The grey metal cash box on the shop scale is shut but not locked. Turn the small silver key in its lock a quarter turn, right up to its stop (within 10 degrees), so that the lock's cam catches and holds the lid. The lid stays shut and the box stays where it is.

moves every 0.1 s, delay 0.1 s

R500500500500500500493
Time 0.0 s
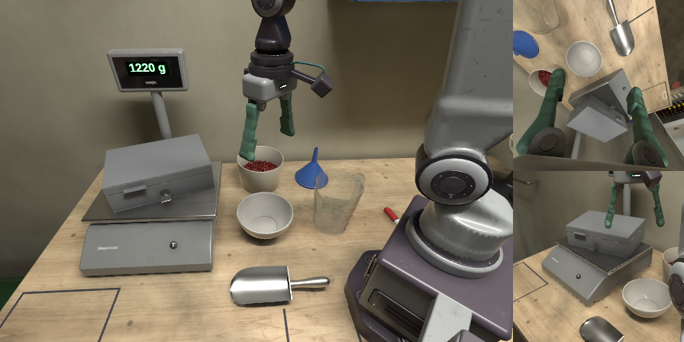C538 R507563350500600500433500426100

R498502500501494497500
R494504500502485493485
R489507500503474488500
R485510500504465483488
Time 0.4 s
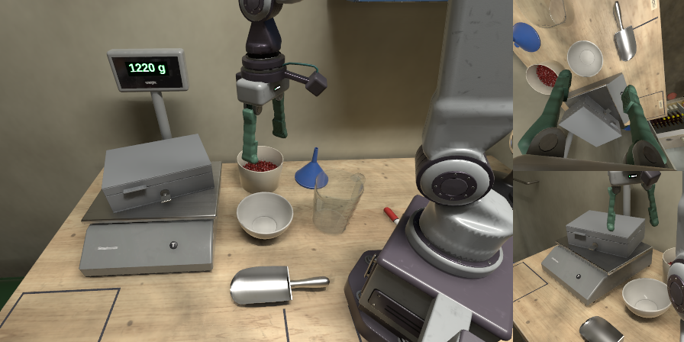C538 R505564350508600502446506416082

R482512500505460479500
R480514500505457477488
R478515501505456476500
R478515502506456476488
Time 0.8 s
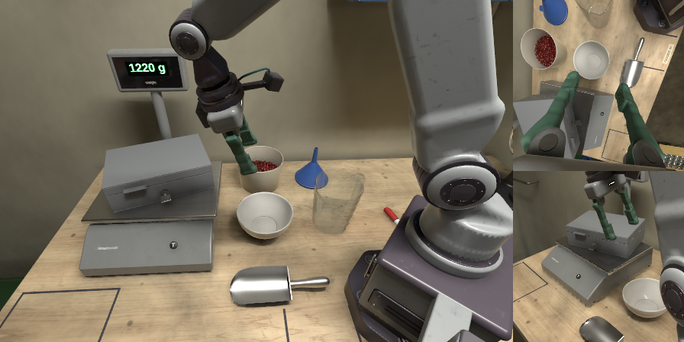C538 R497569350533592522510520402060

R477515502506457475500
R476516501505458473488
R475517501505459472500
R475517501506459471488
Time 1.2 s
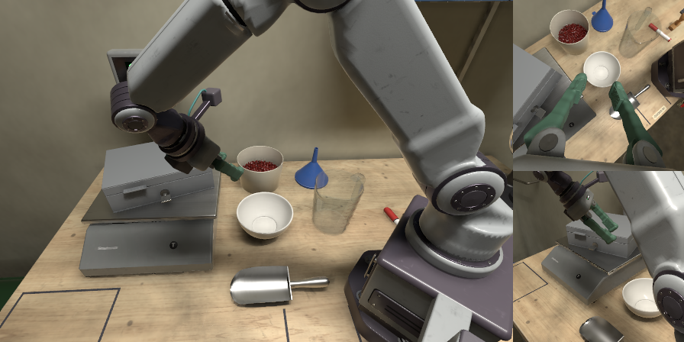C538 R486576351542573554573509432038

R475518500506460470500
R474519500506461469488
R473520500506462468500
R473520501507463467500
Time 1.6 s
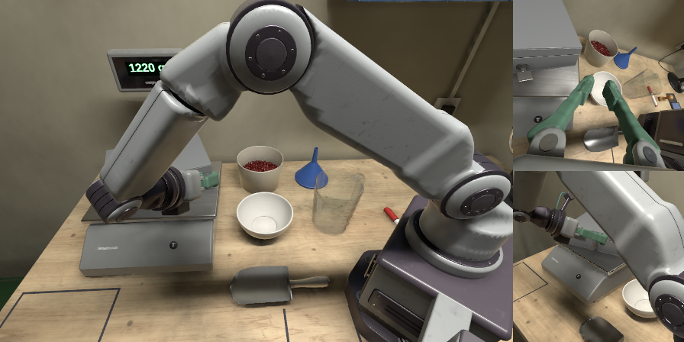C538 R475584351529549582594470485015

R472520501507464466500
R472520502507464465500
R471521503508465464500
R471521503509466464500
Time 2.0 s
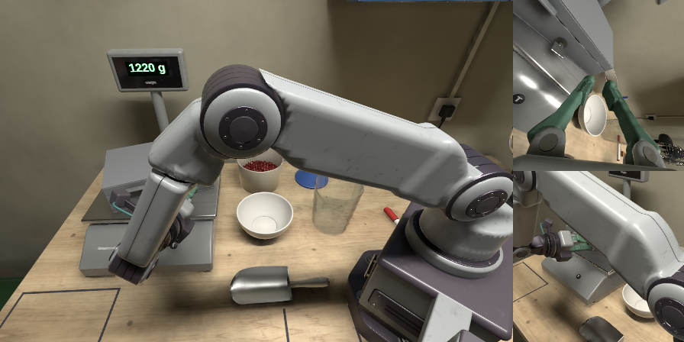C538 R462593352500531595562426524015

R474520502509469466500
R479518502508473470500
R485514501506479477500
R489511501505485484500
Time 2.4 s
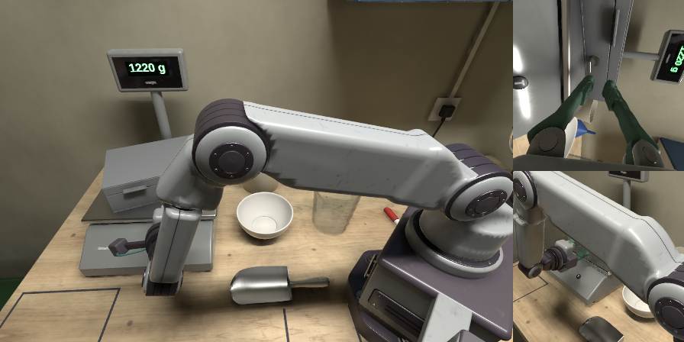C538 R452602352472525593507404528015

R493507500503491490500
R497503500501495495500
R499501500500498498500
hold
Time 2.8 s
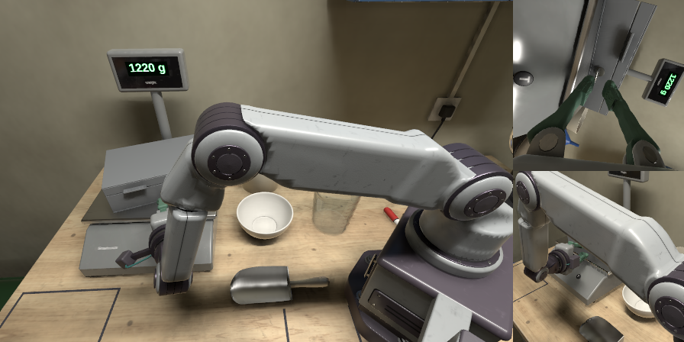C538 R449604352464526590491403524015

R500500500500500500500
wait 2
R498504506
R497508512
R496509514
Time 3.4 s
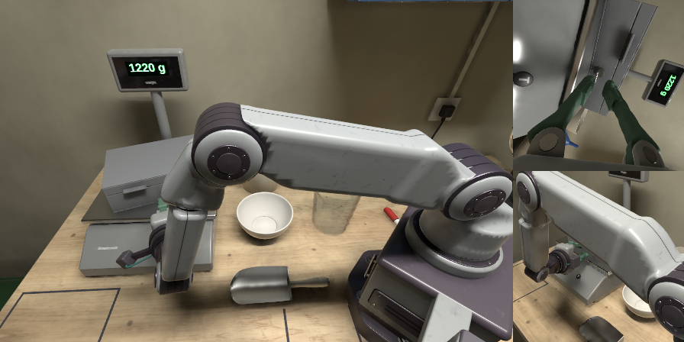C538 R449605353464526590490403524015

R495507513
R495504514
R495501515
R496499511
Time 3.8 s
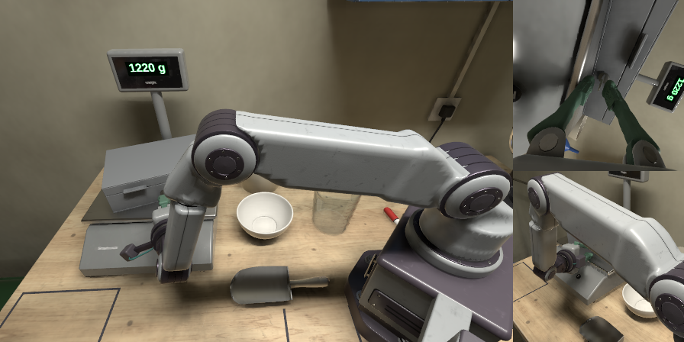C538 R447608360464526590490403524015

R497499507
hold
hold
R500500500500500500484
